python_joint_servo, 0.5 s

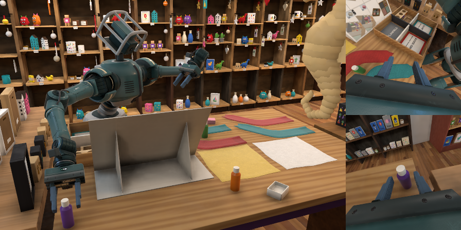R joints 103 82 -125 51 -110 15 41, 475 -837 59, 64 -61 -47, -69 -72 -1, 53. L joints 89 27 -63 89 -55 83 -45, 418 -18 238, -30 -69 -66, -92 40 0, 50. Torso joints 219. Base. Camera 1056 -1271 560, -45 83 -33, 88 47 -1
right.servo_j([1.792, 1.428, -2.190, 0.891, -1.918, 0.254, 0.708])
right.gripper.move(0.053)
left.servo_j([1.557, 0.464, -1.096, 1.546, -0.955, 1.454, -0.785])
left.gripper.move(0.050)
torso.move(0.219)
base.move(0.000, 0.000, 0.000)

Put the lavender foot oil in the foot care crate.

right.servo_j([1.714, 1.356, -2.200, 0.773, -1.670, 0.201, 0.536])
